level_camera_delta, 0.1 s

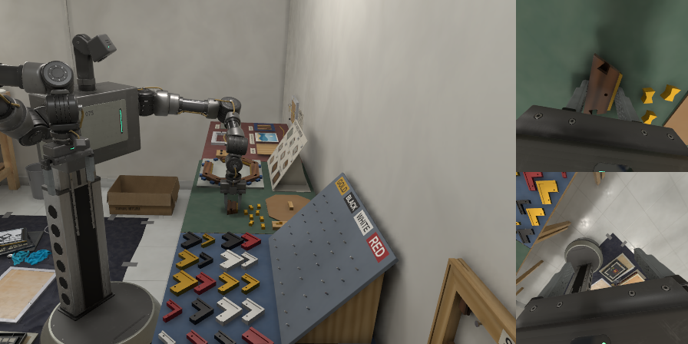R -489 471 1044, 0 100 0, -52 0 -85, 110. L -75 827 1658, 0 100 0, 100 0 4, 47. Base. Camera 1643, 2 37 93, 100 -5 0

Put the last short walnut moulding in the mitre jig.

R500500500 L500498499500500500494 B500500500
